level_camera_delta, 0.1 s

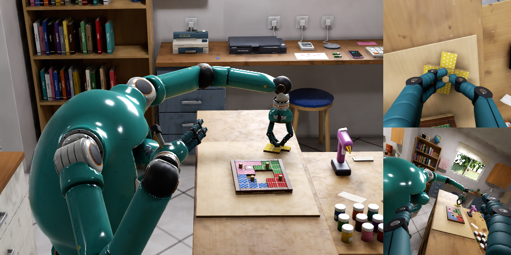R -53 569 1212, 9 7 99, 90 -42 -5, 126, tips 0 -75 146, 12 74 147, -12 74 147. L 323 927 1925, 0 100 0, 96 0 -26, 3, tips 0 11 145, 12 -8 146, -12 -10 147. Base. Camera 965, -1 41 91, 100 2 0

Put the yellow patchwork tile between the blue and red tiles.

L499488497499504499497t500495498i500503499m500505499 B500500500
